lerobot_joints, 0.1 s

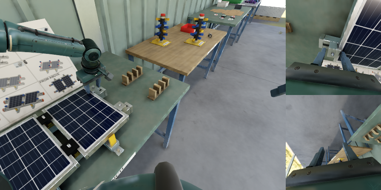R joints 62 79 -41 124 78 -88 39, 439 -351 261, 51 0 -86, -2 100 -1, 60. L joints -66 143 46 87 93 -67 105, 548 313 111, 15 26 -95, -87 49 0, 48. Torso joints 394. Base. Head 8 43. Camera 111 12 507, 72 11 -68, 15 -99 0
{"right_j1.pos": 62.3, "right_j2.pos": 79.4, "right_j3.pos": -40.6, "right_j4.pos": 124.3, "right_j5.pos": 77.6, "right_j6.pos": -88.2, "right_j7.pos": 39.4, "right_grip.pos": 54, "left_j1.pos": -66.4, "left_j2.pos": 142.6, "left_j3.pos": 45.5, "left_j4.pos": 87.0, "left_j5.pos": 93.5, "left_j6.pos": -66.7, "left_j7.pos": 105.4, "left_grip.pos": 43, "t1.pos": 393.9, "forward.pos": 0.0, "left.pos": 0.0, "turn_left.pos": 0.0, "pan.pos": 8.5, "tilt.pos": 42.9}

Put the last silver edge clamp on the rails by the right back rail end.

{"right_j1.pos": 62.3, "right_j2.pos": 79.4, "right_j3.pos": -40.6, "right_j4.pos": 124.3, "right_j5.pos": 77.6, "right_j6.pos": -88.2, "right_j7.pos": 39.4, "right_grip.pos": 54, "left_j1.pos": -66.5, "left_j2.pos": 142.7, "left_j3.pos": 45.5, "left_j4.pos": 86.9, "left_j5.pos": 93.4, "left_j6.pos": -66.6, "left_j7.pos": 105.4, "left_grip.pos": 47, "t1.pos": 393.9, "forward.pos": -0.2, "left.pos": 0.1, "turn_left.pos": 0.0, "pan.pos": 8.5, "tilt.pos": 42.9}
